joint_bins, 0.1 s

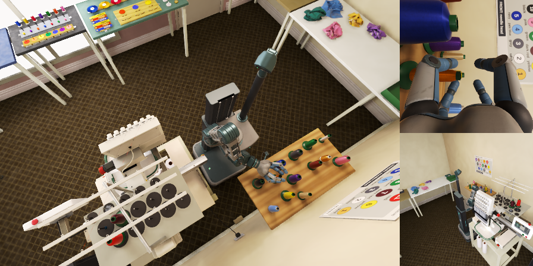R joints 107 -115 18 139 -51 -53 0, 461 84 127, 81 58 -3, 43 -56 71, 57, tips 0 -38 158, 37 0 157, 0 37 158, -38 0 157. Torso joints 590. Base. Camera 401 -472 1338, -33 18 -93, 46 89 1

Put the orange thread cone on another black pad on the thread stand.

128 128 128 128 128 128 128 91 128 128 128 128 128 128 128 128 128 128 128 128 128 128 128 128
